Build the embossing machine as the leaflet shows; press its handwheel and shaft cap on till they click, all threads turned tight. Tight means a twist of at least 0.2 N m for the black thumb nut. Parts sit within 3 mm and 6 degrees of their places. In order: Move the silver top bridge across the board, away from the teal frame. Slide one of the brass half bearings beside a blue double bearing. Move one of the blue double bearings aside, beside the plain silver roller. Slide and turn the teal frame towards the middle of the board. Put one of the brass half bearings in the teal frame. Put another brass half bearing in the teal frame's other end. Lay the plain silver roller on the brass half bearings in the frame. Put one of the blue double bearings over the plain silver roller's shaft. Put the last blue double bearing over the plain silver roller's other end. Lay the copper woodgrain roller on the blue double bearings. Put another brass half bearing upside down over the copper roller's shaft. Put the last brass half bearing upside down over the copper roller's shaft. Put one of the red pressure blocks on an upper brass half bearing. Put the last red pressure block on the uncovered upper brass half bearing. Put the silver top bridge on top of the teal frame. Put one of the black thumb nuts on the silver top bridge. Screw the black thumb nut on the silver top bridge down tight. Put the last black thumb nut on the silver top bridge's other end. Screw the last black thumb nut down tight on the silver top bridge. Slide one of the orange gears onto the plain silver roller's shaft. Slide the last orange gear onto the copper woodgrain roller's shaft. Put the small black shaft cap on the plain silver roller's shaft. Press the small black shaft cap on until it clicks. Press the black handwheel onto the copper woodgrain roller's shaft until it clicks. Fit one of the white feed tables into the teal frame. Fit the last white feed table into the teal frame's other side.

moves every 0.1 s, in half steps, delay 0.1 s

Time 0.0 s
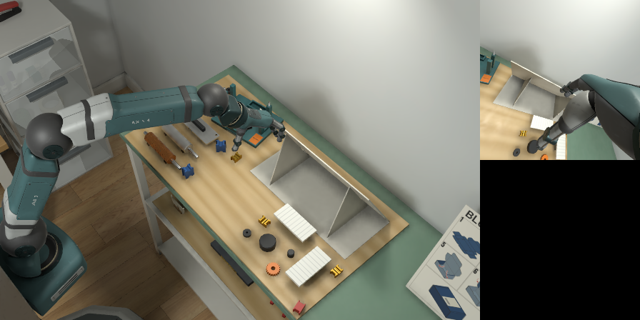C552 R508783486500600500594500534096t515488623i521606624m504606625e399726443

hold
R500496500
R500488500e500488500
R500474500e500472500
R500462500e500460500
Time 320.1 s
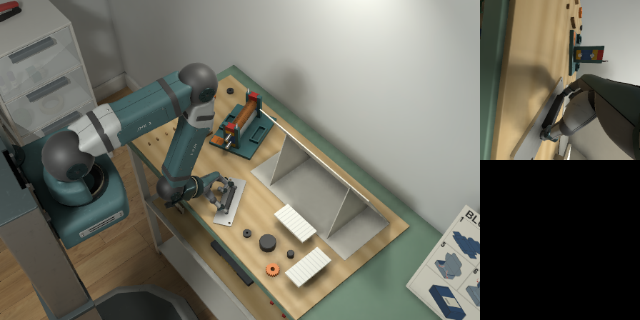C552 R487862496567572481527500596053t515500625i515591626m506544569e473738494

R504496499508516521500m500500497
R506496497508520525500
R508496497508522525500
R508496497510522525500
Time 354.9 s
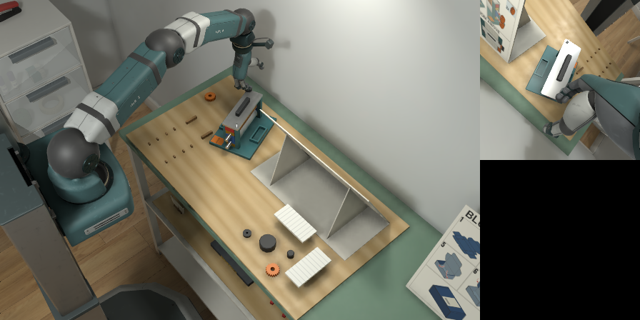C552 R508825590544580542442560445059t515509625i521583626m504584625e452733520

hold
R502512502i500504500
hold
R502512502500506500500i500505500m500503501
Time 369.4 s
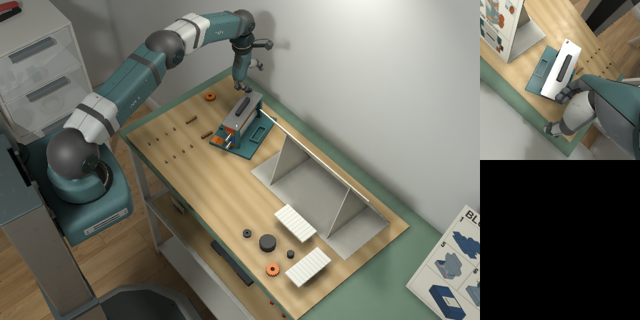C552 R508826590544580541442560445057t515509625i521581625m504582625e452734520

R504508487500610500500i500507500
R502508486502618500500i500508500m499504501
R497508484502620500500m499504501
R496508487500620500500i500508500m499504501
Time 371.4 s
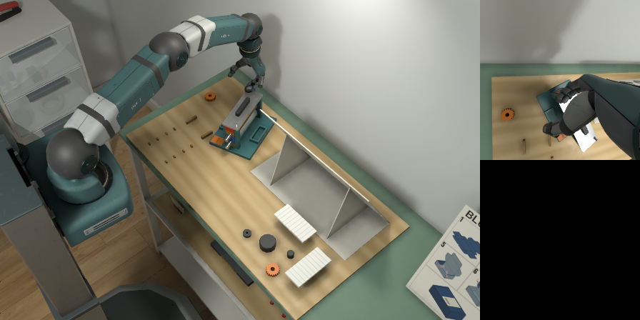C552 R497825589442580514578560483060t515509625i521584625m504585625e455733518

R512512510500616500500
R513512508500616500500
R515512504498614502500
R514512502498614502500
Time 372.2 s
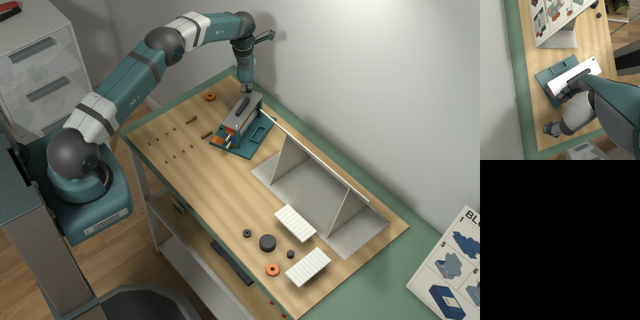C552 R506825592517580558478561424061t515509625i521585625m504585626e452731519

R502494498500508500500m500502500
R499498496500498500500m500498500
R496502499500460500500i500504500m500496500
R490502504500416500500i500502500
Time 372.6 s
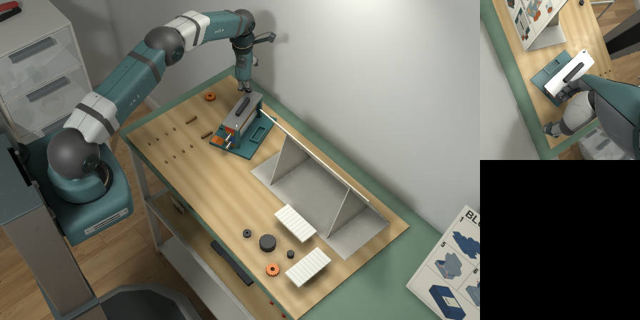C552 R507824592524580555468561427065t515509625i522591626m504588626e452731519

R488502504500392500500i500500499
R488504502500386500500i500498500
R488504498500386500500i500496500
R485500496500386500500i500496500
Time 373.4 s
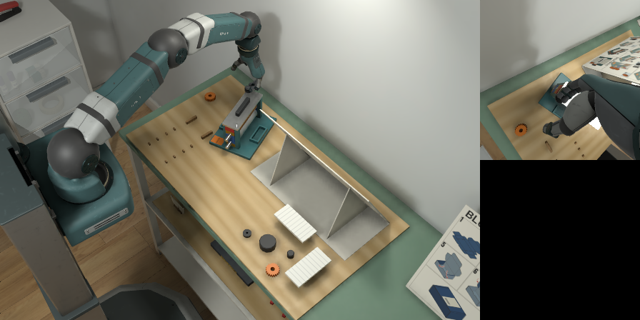C552 R498824590446580527571560463061t515509625i521586625m504585626e454732517

R497500484502384500500
R499500484500384500500
R504500485500384500500
R508500487500384500500
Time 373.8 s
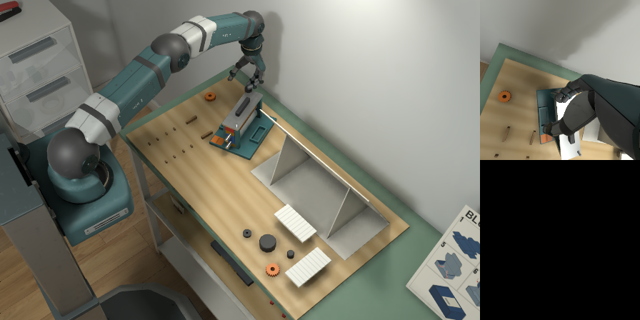C552 R497824585444580479575560528060t515509625i521585625m504585626e455736518

R510502488500382500500
R511500490500382500500
R513500492500382500500
R513500494500382500500
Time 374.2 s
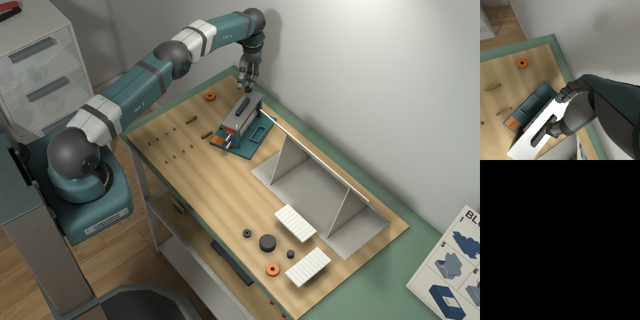C552 R501824581479580444528560575060t515509625i521585625m504585626e455743519

R516500499500382500500
R514500502498382500500
R513500504498382500500
R513500508500382500500
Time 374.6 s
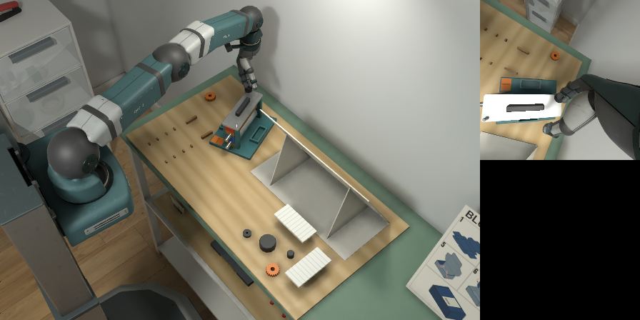C552 R506824581529580447462560570060t515509625i521585625m504585626e454745520

R512500510500382500500
R508498513500382500500
R504498513500384500500
R503500516500384500500
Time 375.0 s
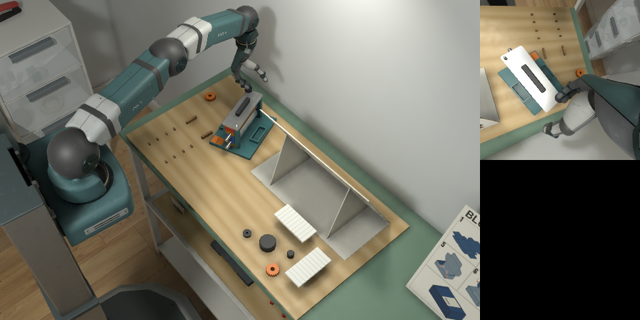C552 R509824585559580487422560517060t515509625i521585625m504585626e453740520

R498500514500384500500
R496500513500390500500
R497500509500426500500
R498504502500470500500
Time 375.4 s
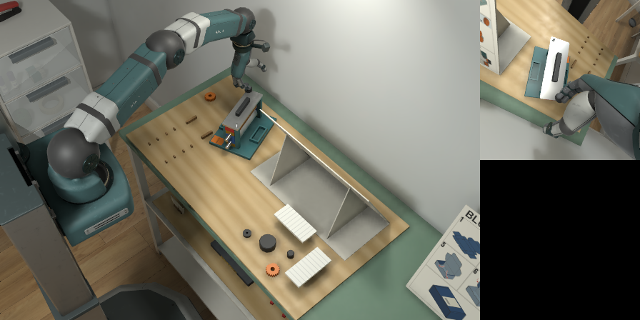C552 R509824590549580535435560454060t515509625i521585625m504585626e452734520

R500510500
R500516500
R500512500
hold
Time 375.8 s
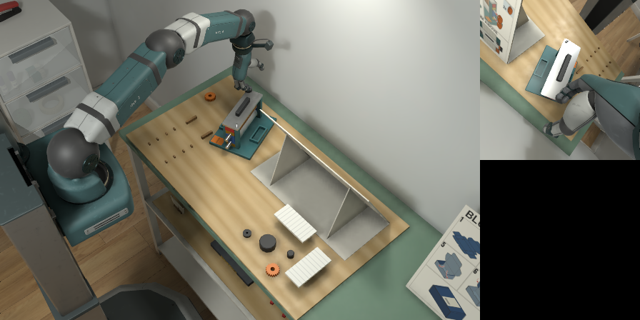C552 R508825590544580541441560446059t515509625i521583625m504584626e452734520

Rm500502500
Ri500503500
R502510502500506500500i500504500
R504510497500542500500m500503500
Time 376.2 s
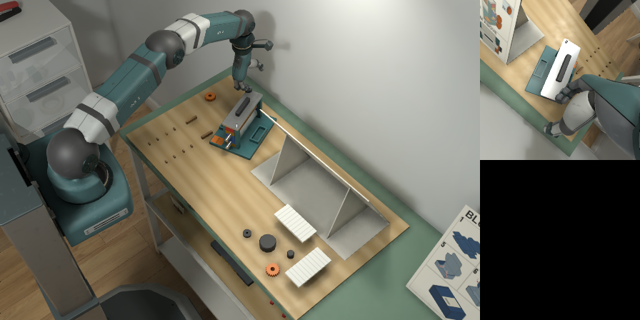C552 R508826590544580541441560446058t515509625i521582625m504583625e452734520

R507508491502586500500i500505500
R504508487502610498500i500506500
R502508488500618500500m499504501
R500508486500620500500i500507501
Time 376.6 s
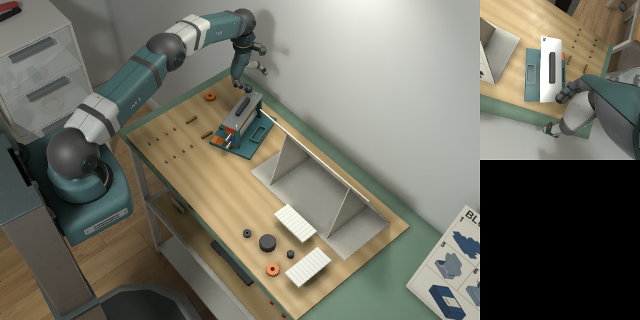C552 R509826587558580515423560481058t515509625i521582625m504583625e452737520

R496508487500618500500
R492510489500620500500i500508500m499504501
R490510489500620500500
R488510492502620500500
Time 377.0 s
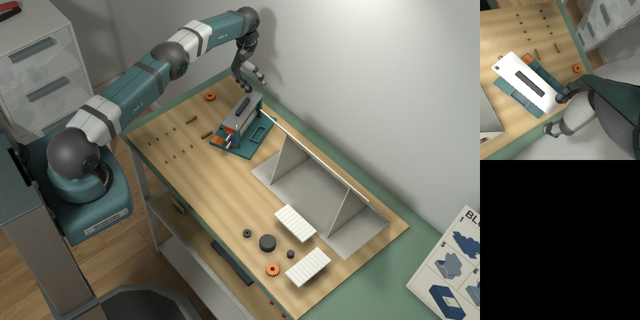C552 R508826583549580465434560545058t515509625i521581626m504584625e453746521

R487510494500622500500i501509500
R488510498500622500500i501510500
R486510502500620500500m500504501
R487510504500620500500i500511499
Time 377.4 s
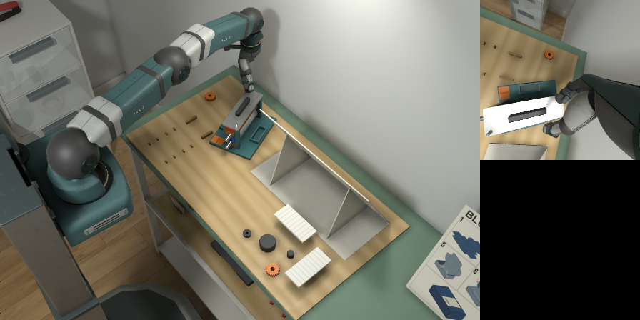C552 R503826581507580440491560579058t515509625i521582626m504584625e455747520

R487510506500620500500
R489510510500620500500
R492510512498620502500i500512499m500505500
R494510513498618502500
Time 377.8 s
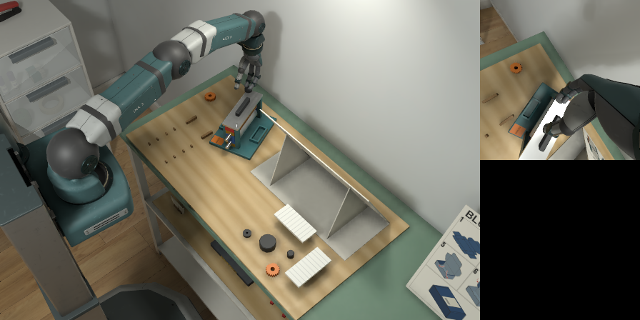C552 R499826583460581456555559559059t515509625i521582625m504583625e455741519

R496510515498618502500
R501510516498618500500m500505501
R505510515500616500500i500512500
R506510513500616500500m501505501
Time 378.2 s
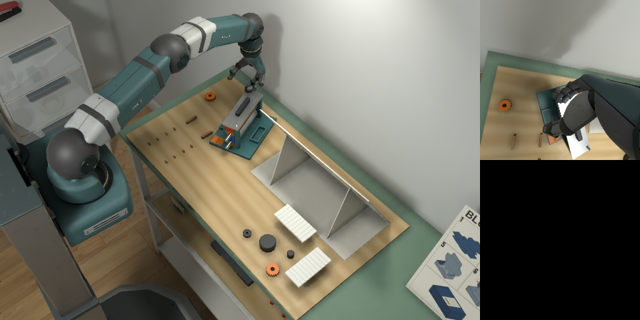C552 R497826587440580502580560499059t515509625i521583625m504584625e455735518

R508510511498618502500
R512512508498616502500i501512499
R513514506498614502500
R513512504498616502500m500502501
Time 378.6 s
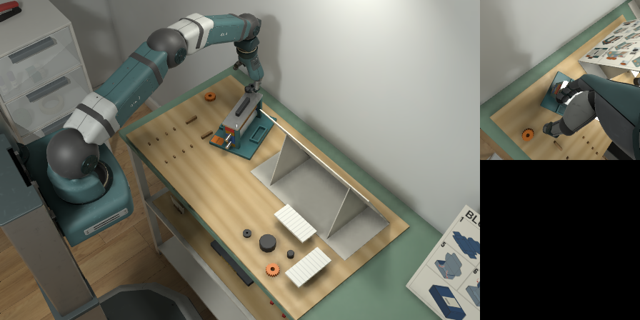C552 R500825592460580545554560441061t515509625i521584626m505586625e454731518

R512512502498616502500
R514512500500616500500m499502501
R513512496500612500500
R508514497500574500500
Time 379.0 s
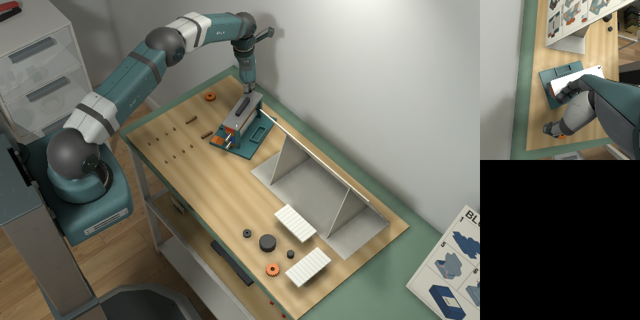C552 R505825593506580560493560421061t515509625i521585625m505586625e453731519

R504514499500532500500m499501500
hold
R500512500i501511499
hold
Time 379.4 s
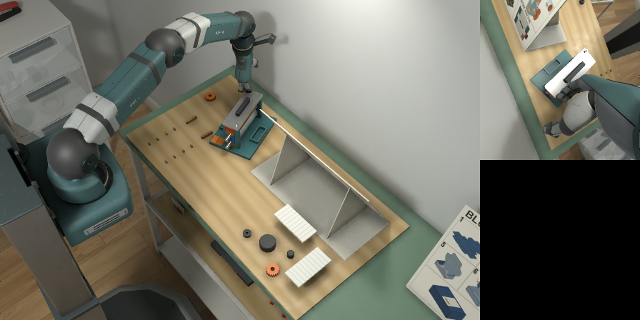C552 R507825592525580555467560427060t515509625i521584625m504585625e452732519

Rm499501501
Rt500504500i500501501m500496501
R500500500t500511500i500489501m500488500
R500488500500500500500i500489500m500488499
R502484502t500503499i500496499m500498499
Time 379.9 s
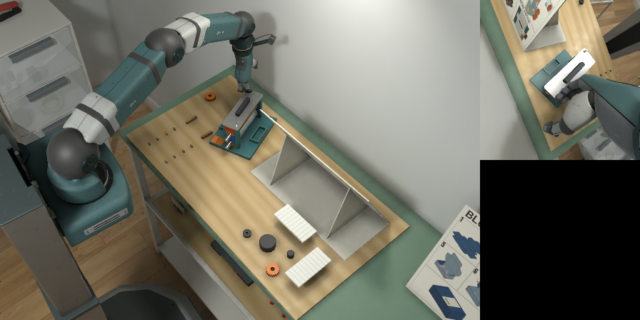C552 R506826592525580555467560427052t515514625i521581626m504580626e452732519

R500490500500496500500t501517496i499488497m500494498
R501500496505470495500t500501500i500498500m500499500
R505506493511438490500t501515497i499489498m500493499
R506506489512420486500t499495501i500503501m500500501
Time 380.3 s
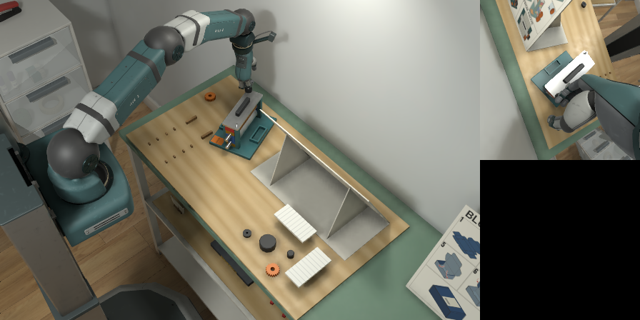C552 R506824592521579558474561425029t516526623i521569624m504572624e452729518

R504506489509416482500
R503506493509414480500
R503506495506414477500
R503504495504416475500
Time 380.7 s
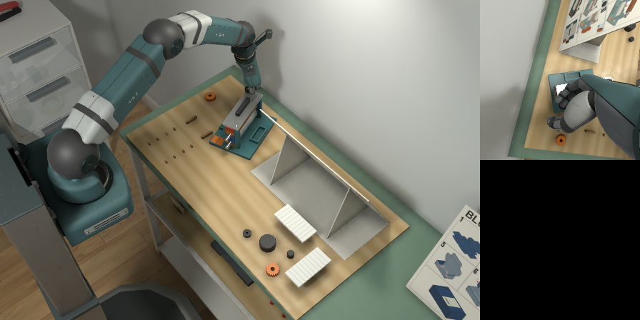C552 R506825591491574567527567431034t515523624i521572625m504572625e453722515

R503504495502416473500
R502504498499414470500
R500504500499414468500
R498504500496416466500
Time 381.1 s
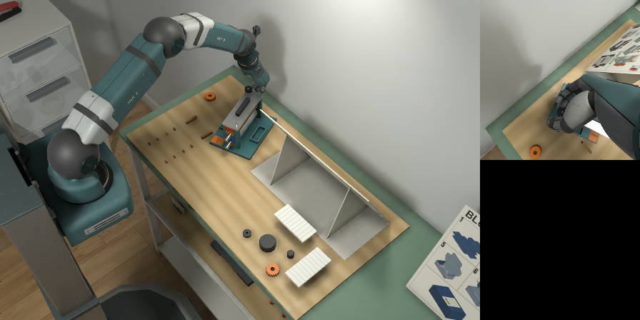C552 R506826589467577555573557464035t515522624i521572625m504572625e454719513

R498502500494416464500
R496502501491416461500
R492502501491416459500
R490502502489416457500
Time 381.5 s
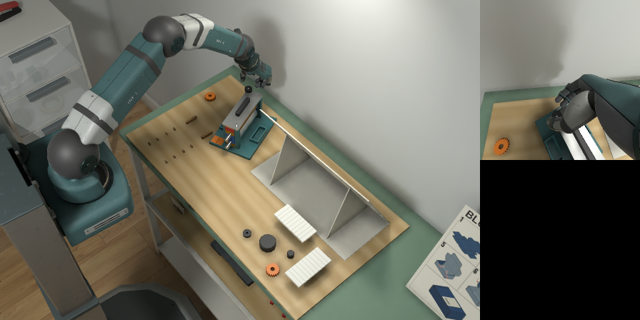C552 R505827588463588528593535515035t515522624i521572625m504572625e454718512

R490504500487416456500
R488504500486418454500
R486506498486420450500
R486506498485420448500
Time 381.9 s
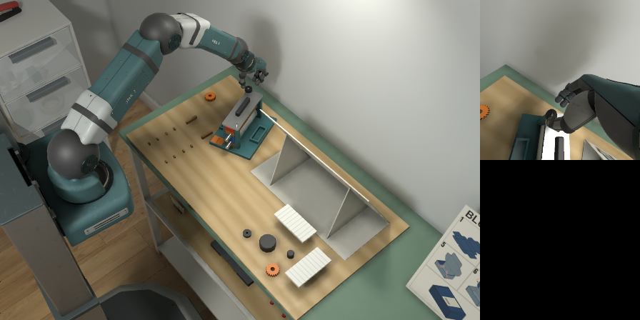C552 R504828588484599502575510565035t515522624i521572625m504572625e452716512

R485506496483426448500
R489504498488452465500
R496502499494480487500
R500506500
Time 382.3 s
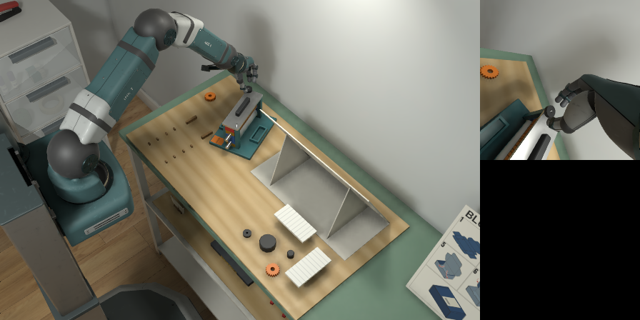C552 R503829587519598493536500593035t515522624i521572625m504572625e450713513

R500510500500500500500
R498508500
hold
R500500500
